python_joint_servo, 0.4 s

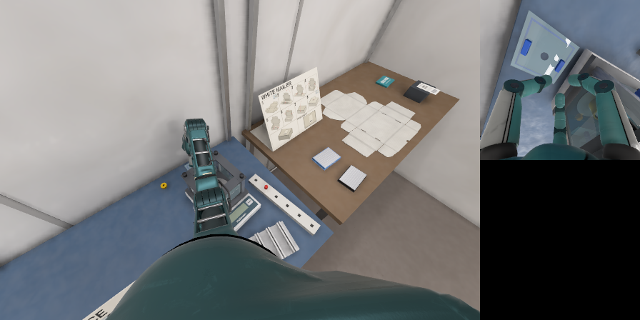R joints 2 39 70 14 -79 156, 617 -1 98, -12 -5 -99, -91 -39 13, 32, tips 0 -24 152, 21 12 152, -21 12 152. Torso joints 746. Base. Camera 100 -21 781, 56 -18 -81, -30 -95 0
arm.servo_j([0.036, 0.675, 1.222, 0.241, -1.376, 2.714])
arm.gripper.move(0.032)
arm.move_thumb(0.000, -0.024, 0.152)
arm.move_index(0.021, 0.012, 0.152)
arm.move_middle(-0.021, 0.012, 0.152)
torso.move(0.746)
base.move(0.000, 0.000, 0.000)

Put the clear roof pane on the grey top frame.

arm.servo_j([0.052, 0.652, 1.088, 0.265, -1.246, 2.636])
arm.move_index(0.022, 0.012, 0.152)
base.move(0.000, 0.000, -0.001)
